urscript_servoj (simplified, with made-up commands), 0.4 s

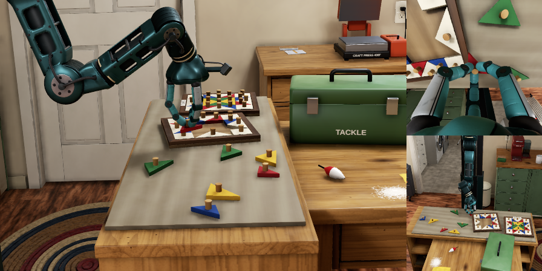R joints 3 11 114 35 -101 132, 449 43 982, 0 -1 -100, -51 -86 1, 8, tips 0 -10 152, 11 6 152, -11 7 152. Torso joints 786. Base. Camera 524 -1511 1407, -3 96 -29, 100 2 -3
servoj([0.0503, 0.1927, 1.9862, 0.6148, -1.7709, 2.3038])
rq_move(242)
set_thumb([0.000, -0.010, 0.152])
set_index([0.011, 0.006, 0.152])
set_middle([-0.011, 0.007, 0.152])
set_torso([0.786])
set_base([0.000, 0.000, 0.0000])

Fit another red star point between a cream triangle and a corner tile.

servoj([-0.0967, 0.2749, 1.8434, 0.6376, -1.7496, 2.2236])
rq_move(255)
set_thumb([0.000, -0.005, 0.150])
set_index([0.003, 0.002, 0.148])
set_middle([-0.003, 0.004, 0.148])
set_base([0.000, 0.000, 0.0004])
